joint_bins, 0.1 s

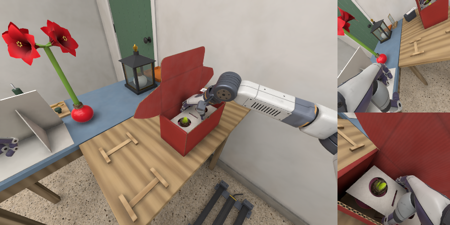R joints 82 49 -76 109 70 -66 20, 568 -145 901, 5 -7 -100, 78 63 0, 96, tips 15 -6 124, 21 115 120, 4 109 125, -13 110 120, -28 96 107. L joints -15 59 58 127 88 -101 -4, 344 441 959, 1 0 -100, -94 34 -1, 25, tips 16 -19 107, 17 -75 107, 6 -43 74, -10 -40 66, -21 -39 59. Torso joints 575. Base. Head -4 40. Camera 135 -5 1297, 77 -5 -64, -6 -100 0

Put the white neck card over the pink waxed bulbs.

127 128 128 128 127 129 128 233 128 128 128 129 127 128 128 130 128 128 131 128 128 128 128 128 128 128 128 128 128 128 65 128 128 128 128 128 128 128 128 128 128 128 128 128 128 128 128 128 128 128 128 128
